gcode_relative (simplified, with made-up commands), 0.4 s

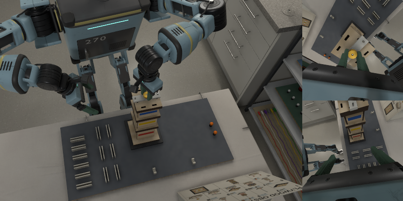R 394 -149 345, 8 56 -82, 99 -12 1, 110. L 452 54 357, 1 1 -100, -94 -34 -1, 25. Base. Camera 984 -207 1250, -47 25 -84, 38 92 7

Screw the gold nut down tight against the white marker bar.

T2 G91 G1 X-0.2 Y-0.3 Z-0.1 A-0.8 B0.3 C-47.6 S0.0
